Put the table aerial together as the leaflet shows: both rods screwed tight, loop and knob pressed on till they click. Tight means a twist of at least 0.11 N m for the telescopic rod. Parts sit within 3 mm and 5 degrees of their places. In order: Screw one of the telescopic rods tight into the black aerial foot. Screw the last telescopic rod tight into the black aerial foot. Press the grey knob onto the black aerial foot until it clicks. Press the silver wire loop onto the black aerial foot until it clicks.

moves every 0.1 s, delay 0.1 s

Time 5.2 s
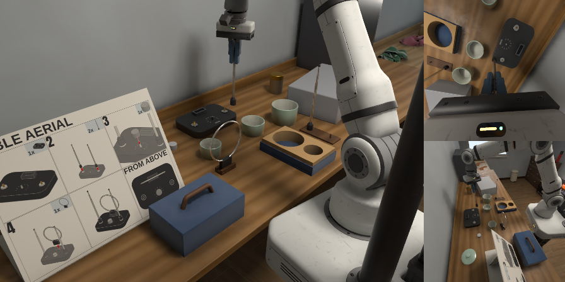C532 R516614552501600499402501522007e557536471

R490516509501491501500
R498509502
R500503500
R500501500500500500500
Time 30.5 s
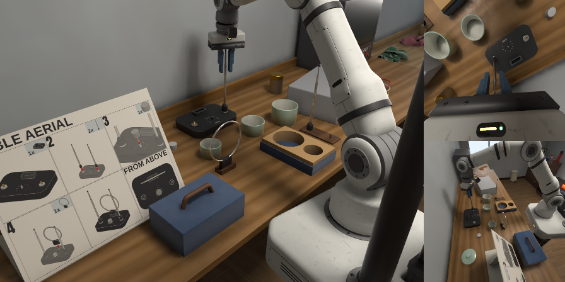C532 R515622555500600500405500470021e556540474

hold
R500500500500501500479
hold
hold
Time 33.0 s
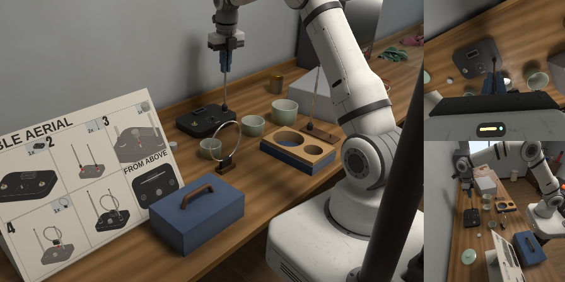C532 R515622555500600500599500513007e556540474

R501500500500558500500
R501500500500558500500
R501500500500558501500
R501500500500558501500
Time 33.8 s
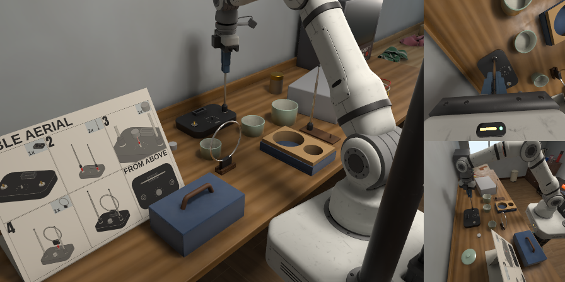C532 R515622555500600500501500400007e556540474

R501500500500558501500
R501500500500558501500
R501500500500554500500
R501500500501534500500
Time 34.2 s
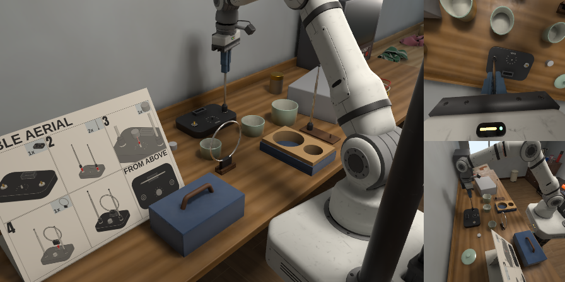C532 R515622555500600500433500426007e556540474

R501500500501513500500
hold
hold
R501500500500499500514
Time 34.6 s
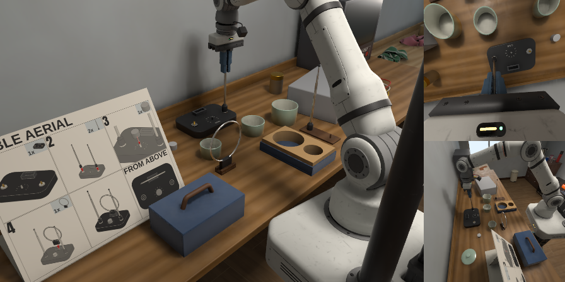C532 R515622555500600500419500442007e556540474

hold
hold
hold
R500500500500496500500
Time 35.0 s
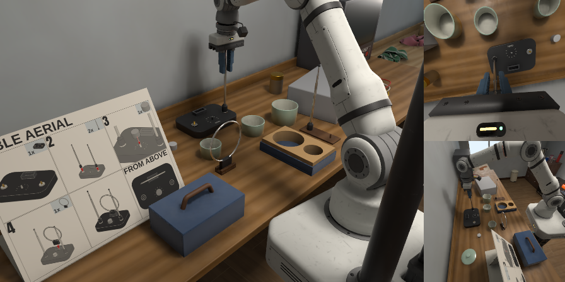C532 R516622555500600500419500441021e556540474

R500500500500478500500
R500499500501458500500
R500499499501447500500
R500499499500445499500
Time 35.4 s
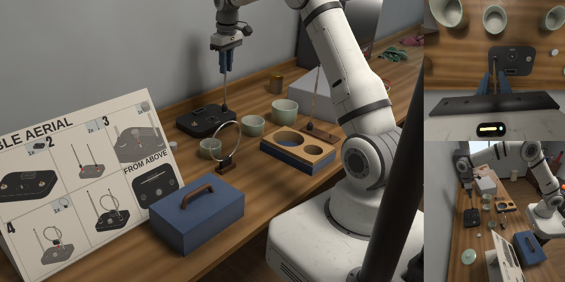C532 R516622555500600501450500414021e556539474

R500500500500445499500
R499500501500445500500
R500500500500445500500
R501499500500446500500
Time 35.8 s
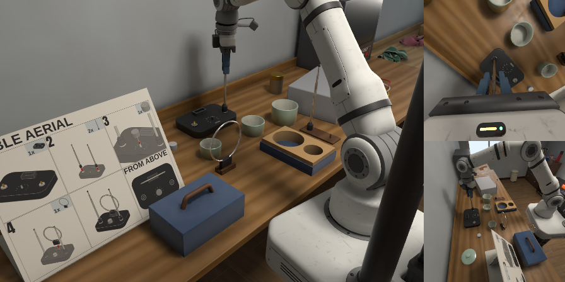C532 R515622555500600500538500407021e556540474

R500499500500446499500
R500499500500445499500
R500500500500445500500
R500500500500449500500
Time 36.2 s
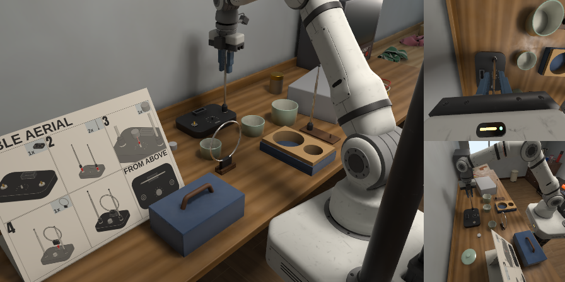C532 R515622555500600500593500463021e556540474

R500500500500468500500
R500500499500488500500
hold
hold
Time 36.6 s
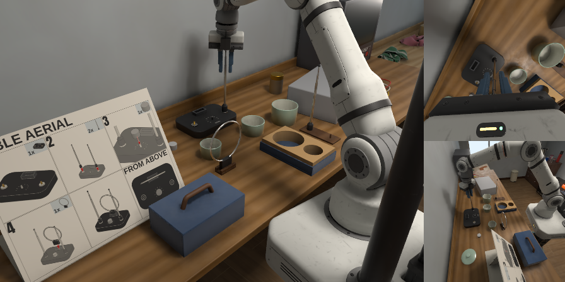C532 R515622555500600500600500491021e556540474

R500499500500500500479
hold
R500500500
hold
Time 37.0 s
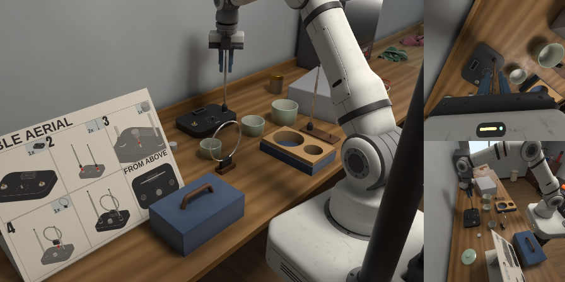C532 R515622555500600500600500491009e556540474

hold
hold
R501500500500504500500
R501500500500521500500
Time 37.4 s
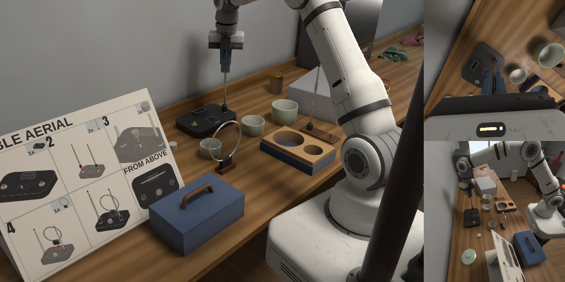C532 R515622555500600500599500489007e556540474

R500500500500539500500
R500500500500548500500
R501500500500550500500
R501500499500550501500
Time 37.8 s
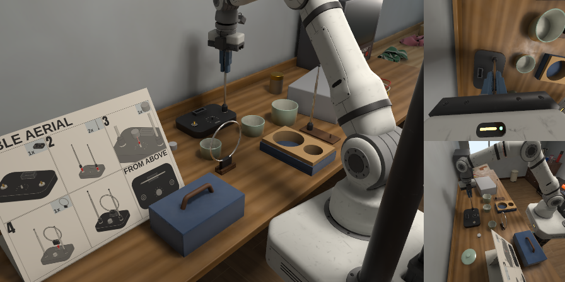C532 R515622555500600500573500432007e556540474

R501500499500549501500
R501500499500549501500
R500500499500547500500
R500500500500530500500
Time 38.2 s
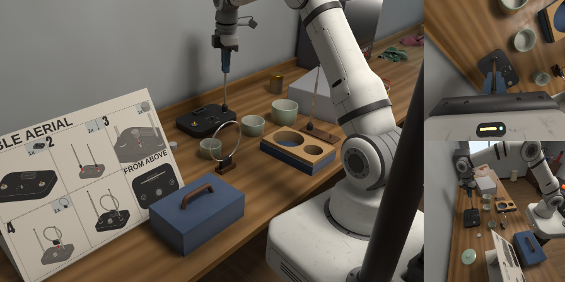C532 R515622555501600500511500401007e556540474

hold
R501500499
hold
R501500499500500500526
hold
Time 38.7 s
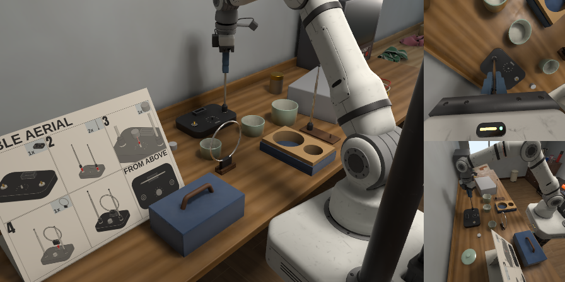C532 R515622555501600500501500400007e556540474

hold
hold
hold
hold
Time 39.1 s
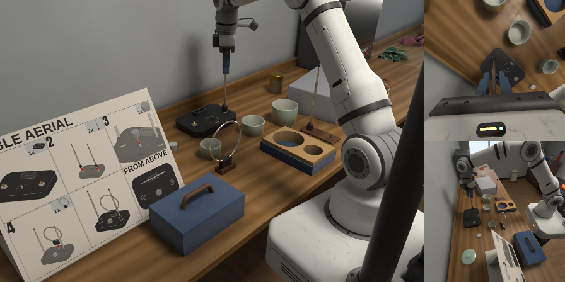C532 R516622555501600500501500400030e556540474

hold
hold
R500500500501492496500
R501500499502483490500
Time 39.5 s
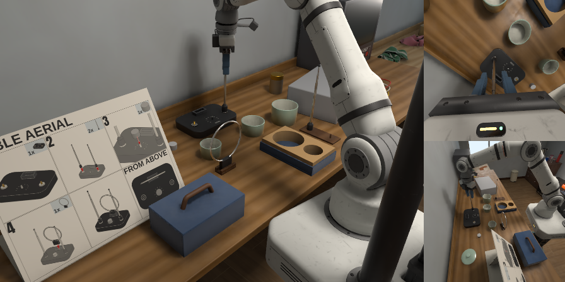C532 R516622555503600501506500400033e555540474

R502500499503474485500
R502499500506467481500
R503498502509464480500
R501497502511463480500
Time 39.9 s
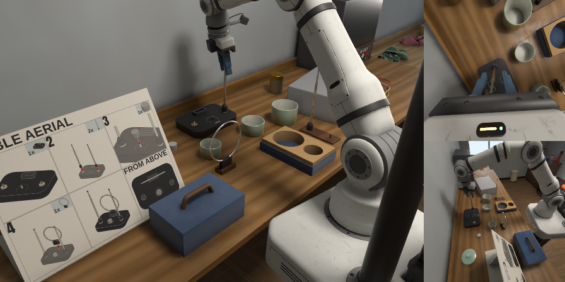C532 R517622555527595519555501416033e550539470

R500497502513464483500
R499500503514467486500
R499514502512476490500
R498532502508485494500
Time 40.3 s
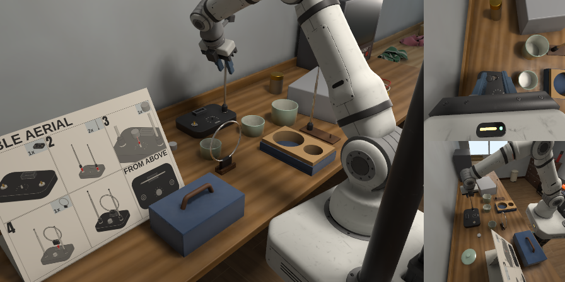C532 R516623556530584545583501444033e550534462

R498549502504492498500
R499556501
R500554500
R500548500
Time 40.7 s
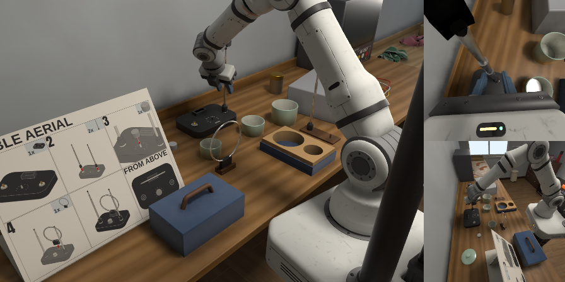C532 R516645556528582550587501450033e545541468

R500535500500500500500
R500522500
R500510500
hold
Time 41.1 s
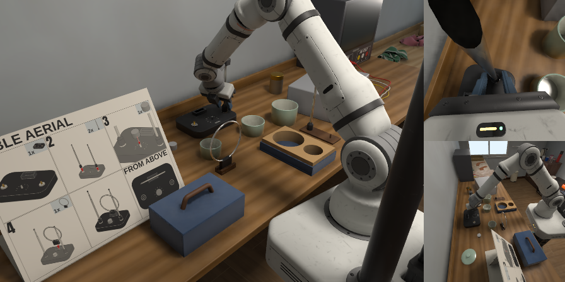C532 R516657556528582550587501450033e541546472

hold
hold
hold
R500500500500500500467
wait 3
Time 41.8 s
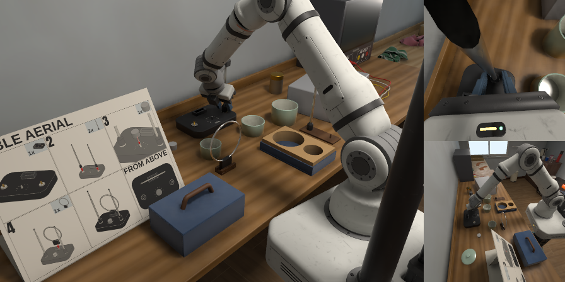C532 R516657557528582550587501450027e541546472

hold
hold
R499499500500501500500
R499499500500506500500
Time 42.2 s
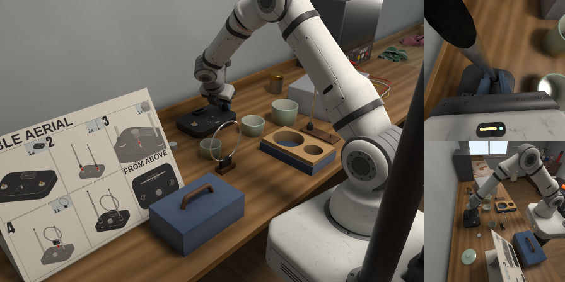C532 R516657556529582550586500450019e541546472

R500499500500512500500
R500499500500517500500
R500499500500520500500
R500499500501521501500
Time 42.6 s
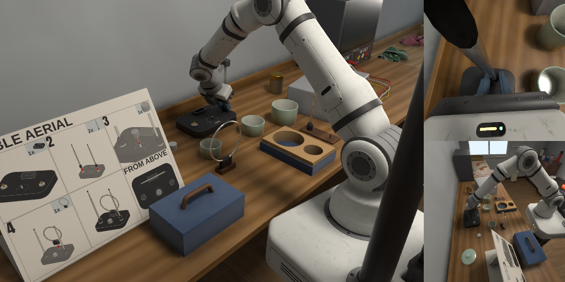C532 R516657556538582543576500435019e538550474

R500499500501520501500
R500499500501518500500
R500499500501516500500
R500499500501510501500
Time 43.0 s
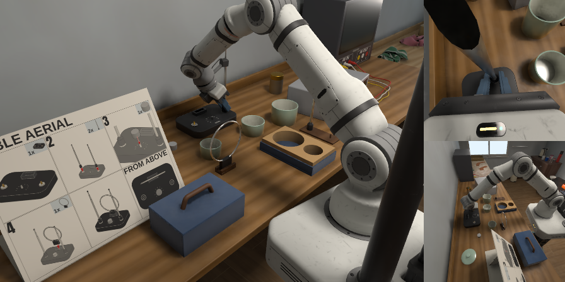C532 R517657556548581532556500417020e536556477

hold
hold
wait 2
R499499500500502501521
hold
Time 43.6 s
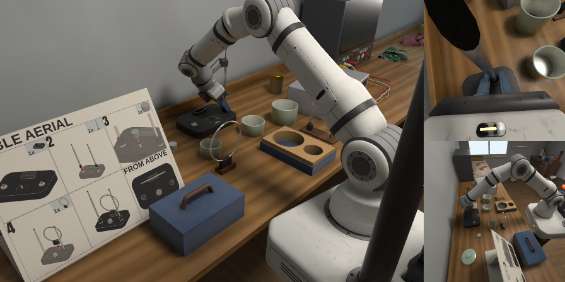C532 R517657556550582529551500414020e535557478

R499499500501501501500
R500500500
hold
hold
